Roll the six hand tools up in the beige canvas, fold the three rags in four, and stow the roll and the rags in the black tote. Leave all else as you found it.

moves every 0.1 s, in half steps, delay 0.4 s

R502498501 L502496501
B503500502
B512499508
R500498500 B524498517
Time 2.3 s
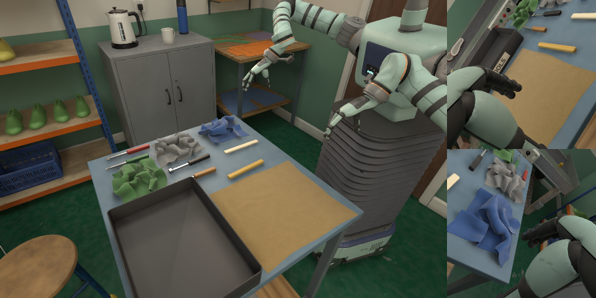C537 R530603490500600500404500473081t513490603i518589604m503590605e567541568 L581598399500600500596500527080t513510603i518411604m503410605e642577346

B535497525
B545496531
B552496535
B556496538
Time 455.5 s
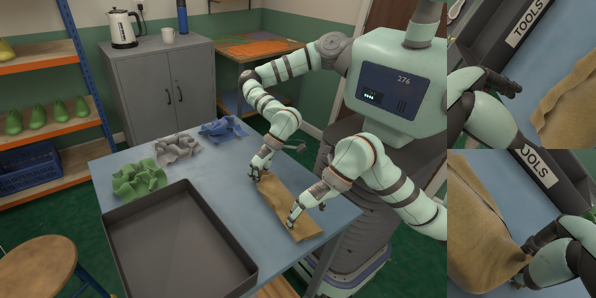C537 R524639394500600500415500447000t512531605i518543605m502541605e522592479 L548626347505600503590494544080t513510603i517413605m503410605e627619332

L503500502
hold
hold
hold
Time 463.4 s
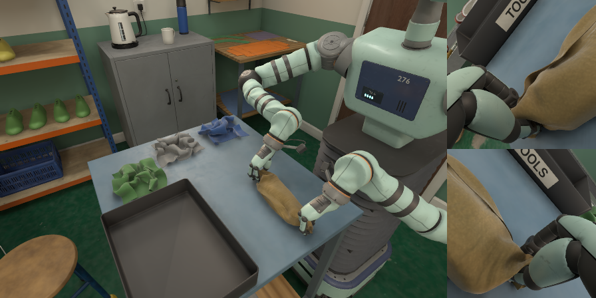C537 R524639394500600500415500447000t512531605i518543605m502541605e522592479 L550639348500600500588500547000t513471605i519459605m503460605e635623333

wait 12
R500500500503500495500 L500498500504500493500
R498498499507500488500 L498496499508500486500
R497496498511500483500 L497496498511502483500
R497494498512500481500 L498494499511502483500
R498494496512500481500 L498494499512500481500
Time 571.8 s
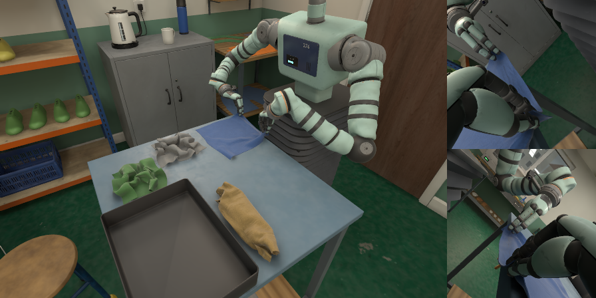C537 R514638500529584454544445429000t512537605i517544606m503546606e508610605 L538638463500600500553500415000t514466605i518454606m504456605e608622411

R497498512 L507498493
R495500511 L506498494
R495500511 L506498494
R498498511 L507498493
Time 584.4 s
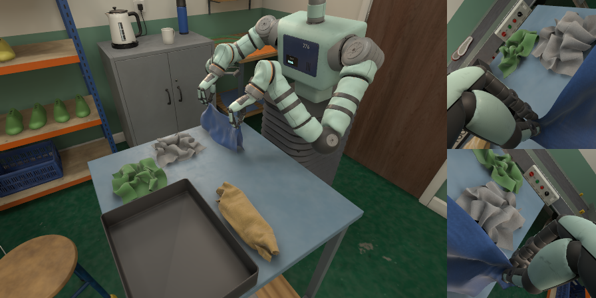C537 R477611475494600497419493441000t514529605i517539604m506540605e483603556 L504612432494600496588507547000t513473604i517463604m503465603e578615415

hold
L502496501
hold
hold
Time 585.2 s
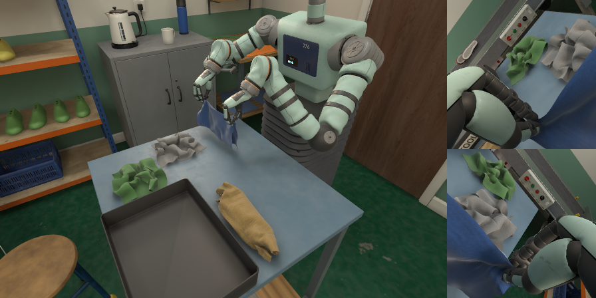C537 R474608474492600495420491441000t514529605i517539604m506540605e483601554 L501608431493600496588509547000t513473604i517463604m503465603e575612414

hold
hold
hold
hold
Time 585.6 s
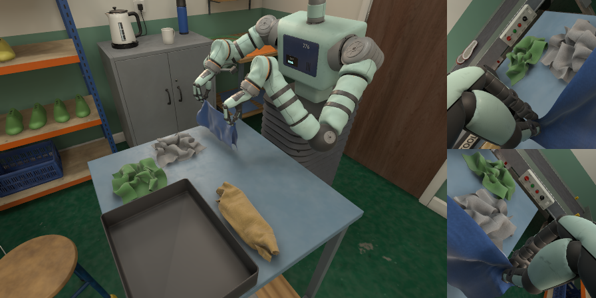C537 R474608474492600495420491441000t514529605i517539604m506540605e482601554 L501608431493600496588509547000t513473604i517463604m503465603e576612414

hold
hold
hold
hold
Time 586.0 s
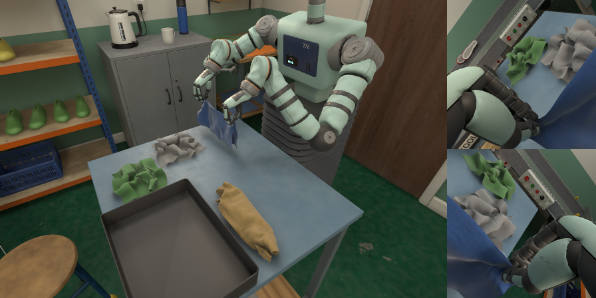C537 R474608474492600495420491441000t514529605i517539604m506540605e482601554 L501608431493600496588509547000t513473604i517463604m503465603e576612414

hold
hold
hold
hold
hold
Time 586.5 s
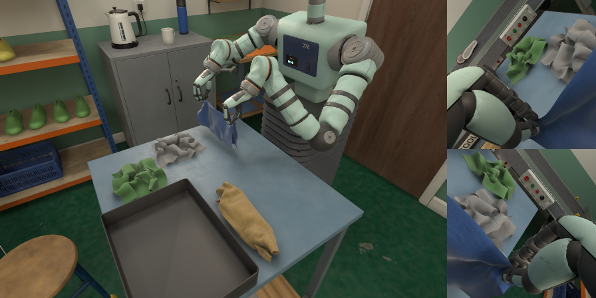C537 R474608474492600495420491441000t514529605i517539604m506540605e482601554 L501608431493600496588509547000t513473604i517463604m503465603e576612414

R502504501498500503500 L502506501498500503500
R502514501496500507500 L502516501496500507500
R510524506494500510500 L511522505493500512500
R519528512490500515500 L520528510490500515500
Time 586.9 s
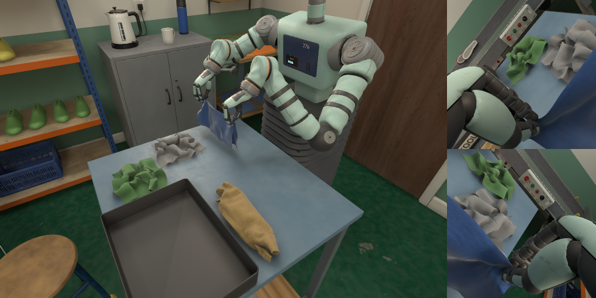C537 R474608474492600495420491441000t514529605i517539604m506540605e482601554 L501608431493600496588509547000t513473604i517463604m503465603e576612414

R530530516489498517500 L527530517489502517500
R535528520488498519500 L534528521488502519500
R536528522490498520500 L536528522488502519500
R536530522490498520500 L536530522488502519500
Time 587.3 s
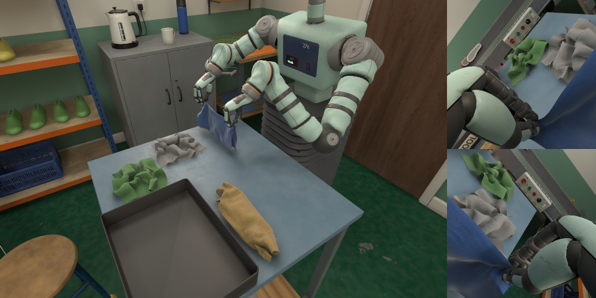C537 R474612474488599492420486442000t514529605i517539604m506540605e484604557 L502612431488599492587515546000t513473604i517463604m503465603e580615414

R534530521488500519500 L536530522489500517500
R534528521489500517500 L534528521489500517500e549504493
R534530521489498517500 L534530521487502518500e549500490
R534530521488498519500 L535530520487502518500e546502494
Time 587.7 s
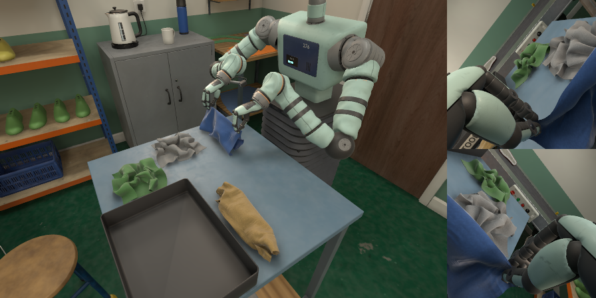C537 R481619478474595484424470442000t514529605i517539604m506540605e489611565 L508619435474595484585531543000t513473604i517463603m503465603e592620413

R534530521488500519500 L535530520489500517500e543504499
R534528521488500519500 L534528521488500519500
R536528522491500518500 L534528521489502517500
R536528522491498518500 L536526522489500517500
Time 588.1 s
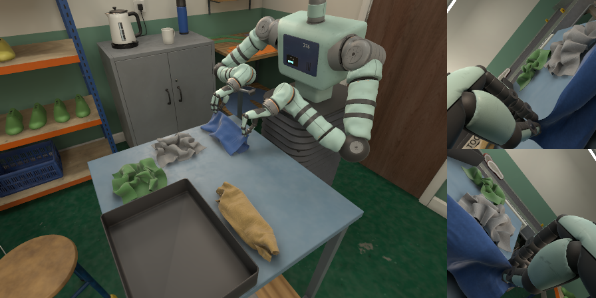C537 R488626482461589476430455445000t514529605i517539604m506540604e494615573 L515626439461589476580546539000t513473604i517464603m503465603e604622412

R534522521490500515500e515508517 L536522522490500515500
R534518521493500512500 L532520520493500512500
R527514517495500508500 L525514516495500508500
R519508512496500507500 L519508512496500507500
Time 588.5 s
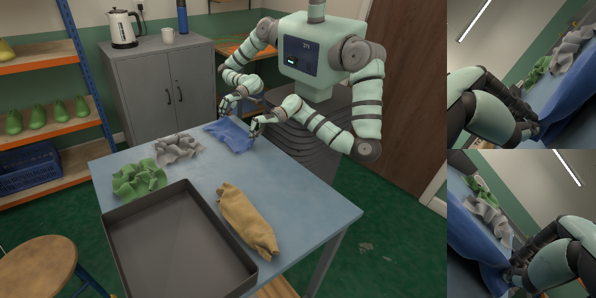C537 R495632487450581469437441449000t514528605i517539604m506540604e500618580 L522633443450581469573559534000t513473604i517464603m503465603e613623412

L510504506
R503500502
hold
hold
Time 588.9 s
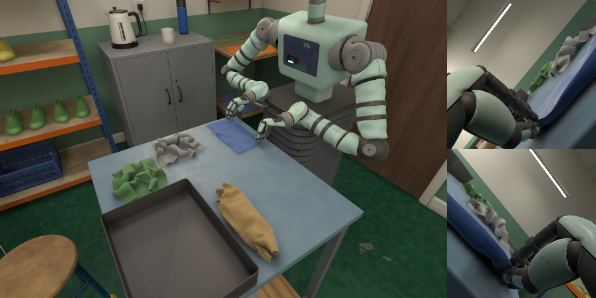C537 R502637491442573464444432453000t514528605i517539604m506539604e504620583 L529637448442573464567568530000t513473604i517464603m503465603e620624415

hold
hold
R500498500
hold
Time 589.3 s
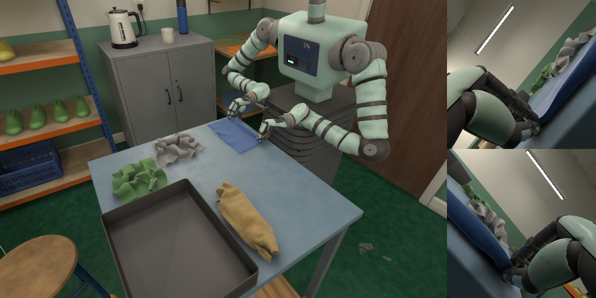C537 R503638492441572463445431453000t514528605i517539604m506539604e505621584 L530638448441572463566569529000t513473604i517464603m503465603e621624415

R500498500
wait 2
R500496500t502527488i498484492 L502494501m501505497
R500492500t501519492i499492496m498499498 L502492501t502483494i499506497m500498500e494496494
R502490501t500503498i500509501m499510501 L500492500t501497499i501486503m500487502
R502490501t499492500i500520502m499515501 L500490500t500507501i501479502m499478503
R502490501t500489500i501522500m499520501 L502490501t500511501i502480501m500481501
R502490501t500488501 L502492501t500510501i501486499m500486500
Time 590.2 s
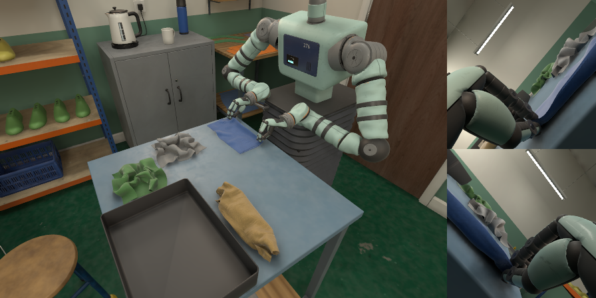C537 R502637491441572463445431453000t513528605i517538604m505540604e504621584 L530637448441572463566569529000t513473604i517463604m504465603e620624415

Rt500494500i500506499m499507500 L502494501i500493500
R501496503t500498500i500501500 L503496499i500498500
R499498509 L508496495
R498498515 L513496491
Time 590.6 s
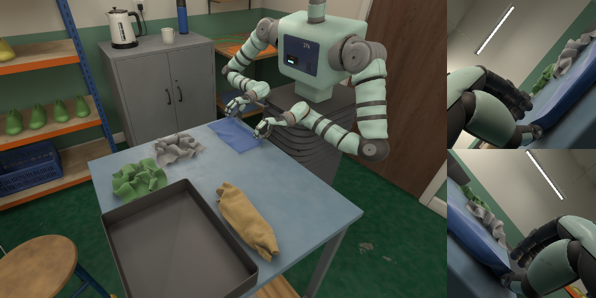C537 R502636491441572463445431453024t513521604i518558605m504557605e504621584 L530636448441572463566569529023t513479604i518443606m503444605e620624414

R497498519 L516498489
R497498519 L516498489
R497496519e490486515 L516498489
R497496519 L515498488
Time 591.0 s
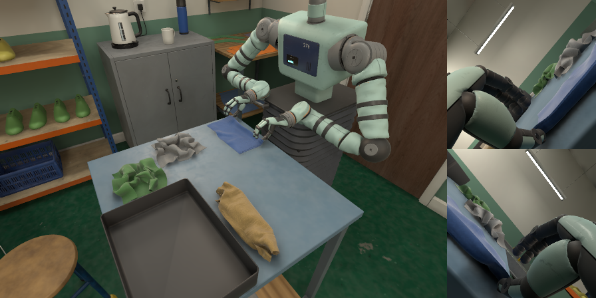C537 R502636493441572463445431453031t513518604i518561605m503561605e504620585 L530636447441572463566569529030t513482604i518439605m503440605e621624414

R496498518 L515496488
R497498517 L515496488
R500498512 L510498495
hold
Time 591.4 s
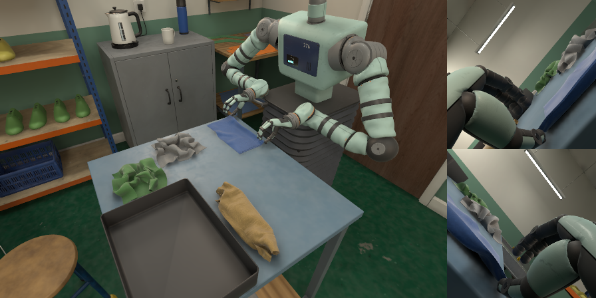C537 R501635497441572463445431453031t513518604i518561605m503561605e503617590 L534636444441572464566569529030t513482604i518440605m503439605e625621411

hold
hold
R496494500500498500500 L498494496501504498500t500505500i500494500m500494500
R489492498500494496500 L494492491502508497500t500511500i500489500m500489500e490476475
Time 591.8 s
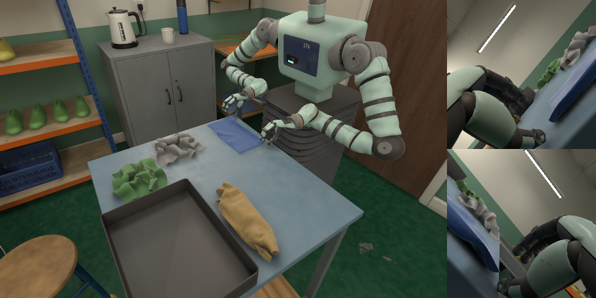C537 R500636500441572463445431453031t513518604i518561605m503561605e503615592 L536636443441572463566569529030t513482604i518440605m503439605e628619410

R483490497501488494500 L488490485503512495500
R474488496503486492500 L484488480505516492500t500506500
R465484495505482489500 L480484476509522489500
R461482494506478487500 L477480473510526488500
R461480494506476487500e451404514 L474480470509528486500
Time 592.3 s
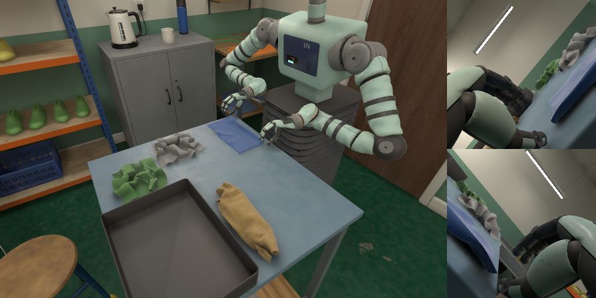C537 R499635499443573462445432452031t513518604i518561605m503561605e501613593 L535635442441573466568568528040t513487604i518434605m503434605e627616407

R461478494506476487500 L473480471509528486500
R466480498507478488500 L476480482507528485500
R473482502508478491500 L478480498503530483500
R481484504509480494500 L481482512501530484500
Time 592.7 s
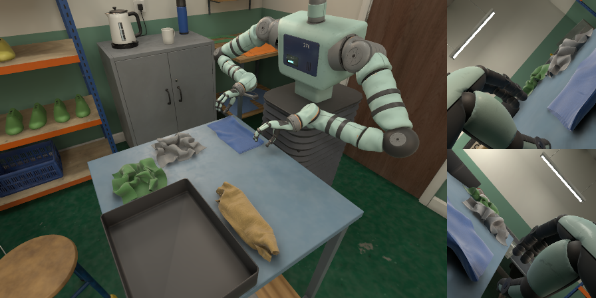C537 R491632498456579457448439441031t513518604i518561605m503561605e489594597 L530632436443580482578559518051t513493604i518429605m503429605e624598393

R487486506508480495500 L483484520499528483500e460446482
R490486505508480495500 L483486523497528482500e455448486
R490486505509480496500 L482486524496530483500e455450488
R490486505509482496500 L482486524498530485500
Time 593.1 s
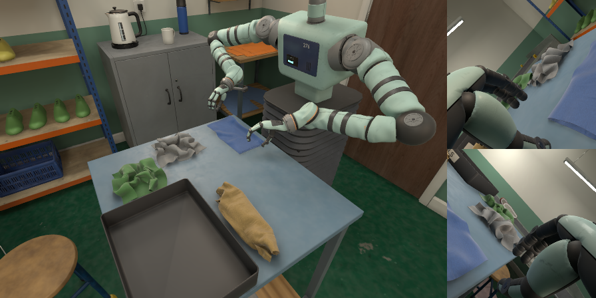C537 R484629497470585456454447429031t513518604i518561605m503561605e485577600 L524629434451587497587549502051t513493604i518429605m503429605e619582387

R490486505509482496500 L483486523499528483500
R489486507509480496500 L483486523497528482500
R489488507510480495500 L482486524496530483500
R490486505510482495500 L483488527495530485500
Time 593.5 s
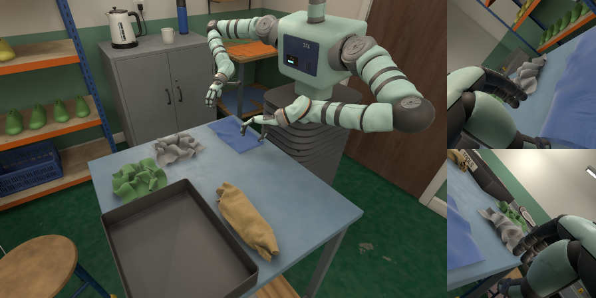C537 R482627498479588457463452420031t513518604i518561605m503561605e485569601 L521627438461592503591539484051t513493604i518429605m503429605e611574384

R492486505508482495500 L484492530495530485500
R495488504508482498500 L484496533494530487500
R495488504508482498500 L485500535493530489500
R495488504507484500500 L486504538492532490500
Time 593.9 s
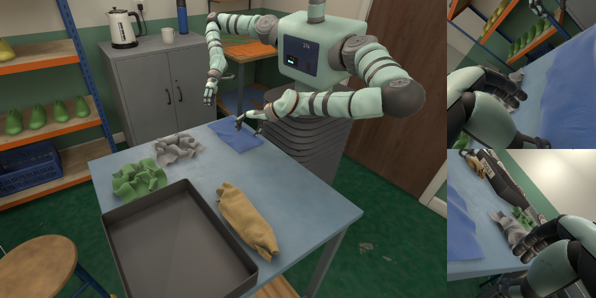C537 R480625499487591462474460412031t513518604i518561605m503561605e485560602 L517625444475596509589526463051t513493604i518429605m503429605e600562384

R496488502507484500500 L486506538492532490500e402412566
R496490502508484498500 L486506538492530490500
R495490504507484500500 L486504534491528492500
R498490503507486500500 L489502526493524493500
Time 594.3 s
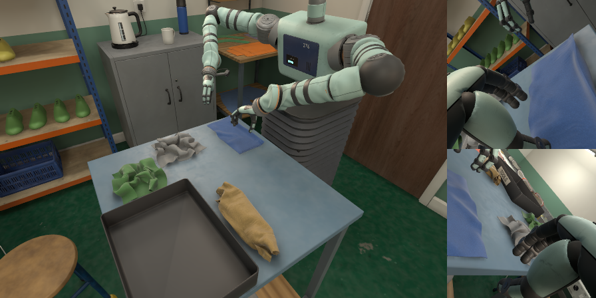C537 R478622500495594466486466407031t513518604i518561605m503561605e484552600 L513624451487599509580516442051t513493604i518429605m503429605e584549389

R499490502507490500500 L493500522494518494500
R500492500504494500500 L498500518496514495500
R501494498503496499500 L501500510497510498500
R503494499502496501500 L502500504
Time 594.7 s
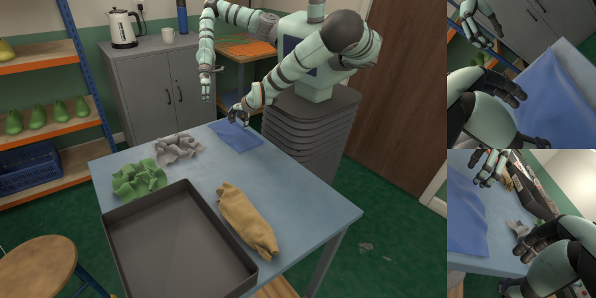C537 R477621501499596471497471404031t513518604i518561605m503561605e483543595 L510626458495600505565507424051t513493604i518429605m503429605e562528408

R503496499
R503498499500500500500
hold
R503496499
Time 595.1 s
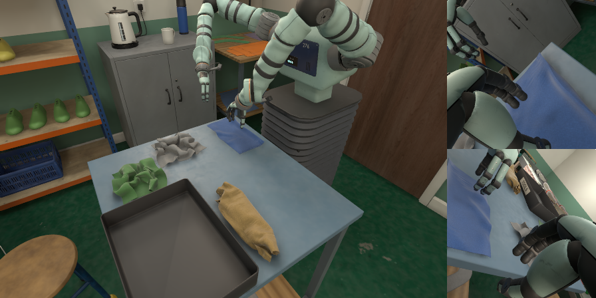C537 R476620501501597474503474404031t513518604i518561605m503561605e483538591 L508627462499600502556502417051t513493604i518429605m503429605e553521425

L501506503e494516494
L500516504500502500500e491528487
L500524507500504500500e490532486
L499530509500504500500
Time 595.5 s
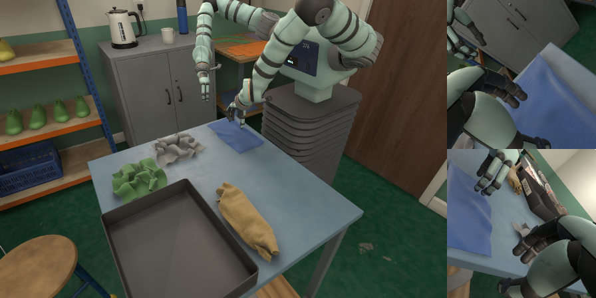C537 R476620501501597474503474403031t513518604i518561605m503561605e482538591 L508627462499600501556502417051t513493604i518429605m503429605e553521425

L500528507
L501520506502502501500
L501514503
L502512501
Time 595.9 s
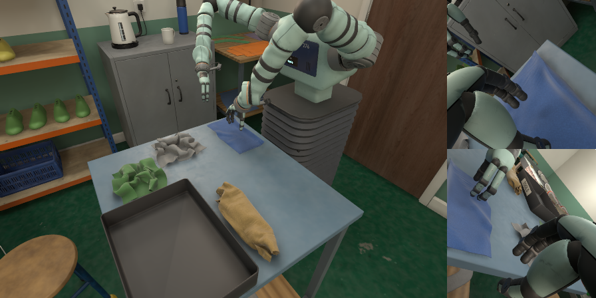C537 R476620501501597474503474403031t513518604i518561605m503561605e483537591 L508631463499600501555501416051t513493604i518429605m503429605e552525422

L504510500
L503510499
L503510499
L504508500
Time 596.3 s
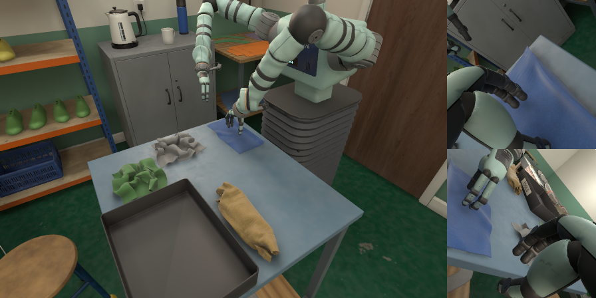C537 R476620501501597474503474403031t513518604i518561605m503561605e483537591 L507637464499600502553502415051t513493604i518429605m503429605e550532421

L503504499
hold
hold
Lt501496500i500503500m500503500
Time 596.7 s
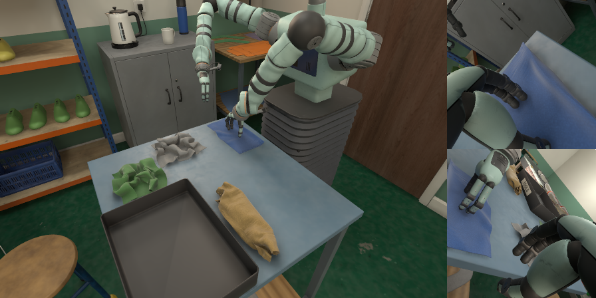C537 R476620501501597474503474403031t513518604i518561605m503561605e483537591 L507639464499600502553502415051t513493604i518429605m503429605e550534420

Lt501494500i500505500m500505500
Li500505500
Lt500494500i500505500m500505500
Li500505500m500505500
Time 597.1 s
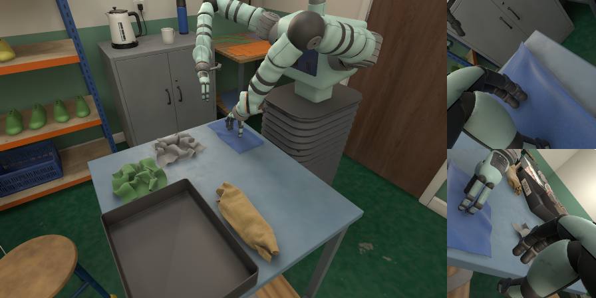C537 R476620501501597474503474404031t513518604i518561605m503561605e482538591 L507639465499600501553501415052t512493604i518429605m503429605e549534420

Li500505500m500505500
Lt500499500i500505500m500505500
Li500505500m500505500
Li500505500m500505500
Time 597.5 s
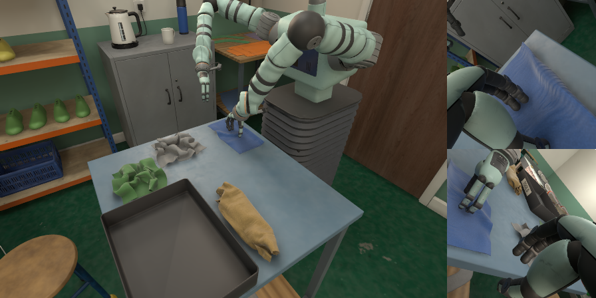C537 R476620501501597474503474403031t513518604i518561605m503561605e482538591 L507639464499600501553501415046t512492604i518434605m503433605e549534420

Li500505500m500505500
Li500505500m500505500
Li500506500m500505500
Li500506500m500505500
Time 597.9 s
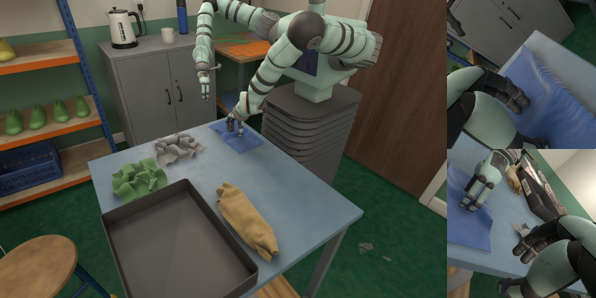C537 R476620501501597474503474404031t513518604i518561605m503561605e482538591 L507639464499600501553502415040t512492604i518440605m503440605e549534420

Li500506500m500505500
Li500506499m500505500
Li500507499m500505500
Li500506500m500505500
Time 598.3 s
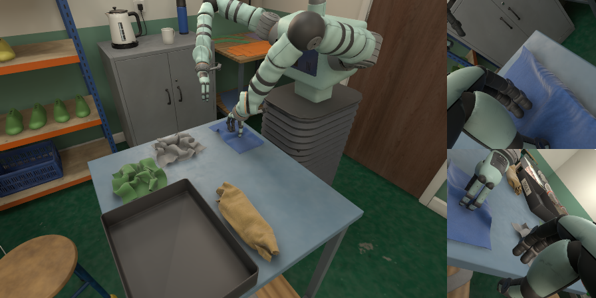C537 R476620501501597474503474404031t513518604i518561605m503561605e482538591 L507639464499600502553502415035t512493604i518445606m503445605e549534420

Lm500505500
Li500505500m500505500
Li500506499m500505500
Li500506498m500505500
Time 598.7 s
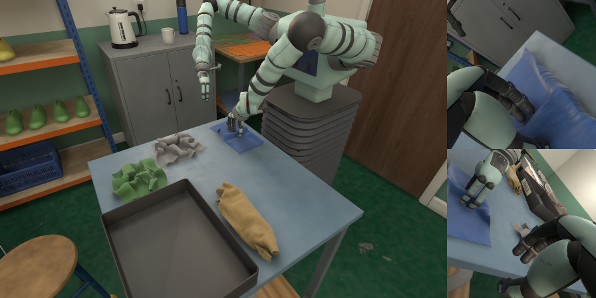C537 R476620501501597474503474404031t513518604i518561605m503561605e482537591 L507639464499600502553502415028t512492604i518452605m503451605e550535420

Lm500505500
Lt501482498i499506497m501503498
Lt502469494i498513494m501506496
Lt504461488i497518490m501509494
